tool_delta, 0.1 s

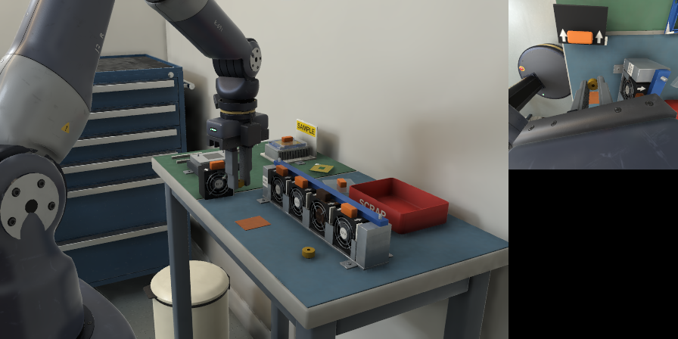R -29 325 893, 0 100 -1, 74 1 67, 18. Base. Camera 382, 0 32 95, 100 0 0

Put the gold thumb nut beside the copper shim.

R500501529499500522492 B500500500
